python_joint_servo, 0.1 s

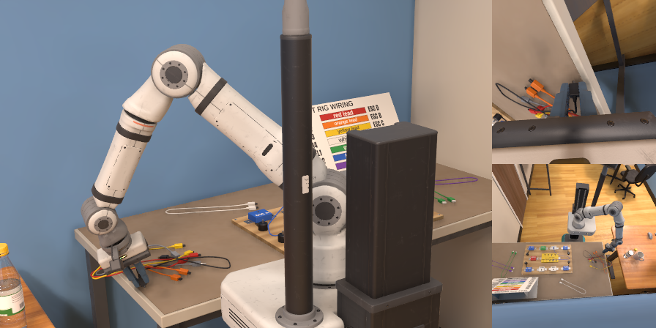R joints -55 41 112 -34 46 97, 384 311 846, 20 -41 -89, 28 89 -35, 14. Torso joints 514. Base. Camera -1044 737 1576, 85 -43 -29, -46 -89 -3
arm.servo_j([-0.965, 0.722, 1.958, -0.586, 0.801, 1.697])
arm.gripper.move(0.014)
torso.move(0.514)
base.move(0.000, 0.000, 0.000)

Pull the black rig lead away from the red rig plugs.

arm.servo_j([-0.965, 0.700, 1.984, -0.608, 0.731, 1.730])
arm.gripper.move(0.000)
